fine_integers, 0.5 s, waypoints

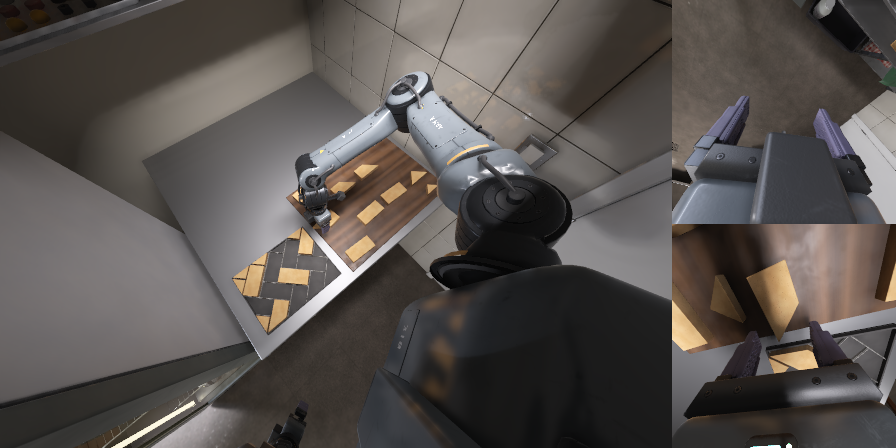R 388 -328 67, 0 0 -100, -89 45 0, 69. L 170 249 37, 0 0 -100, 0 -100 0, 94. Base. Head -64 67. Camera 185 -53 842, 17 -35 -92, -90 -43 0
38761,-32773,6693,-16423,26741,-1,6860,16960,24927,3675,31402,-1,-3,9400,0,0,0,-11210,11698

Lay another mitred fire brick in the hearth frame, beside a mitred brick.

36915,-36644,6546,-18883,25147,44,6860,16963,24954,3671,31415,-8,2,9400,2,1,5,-11195,11697
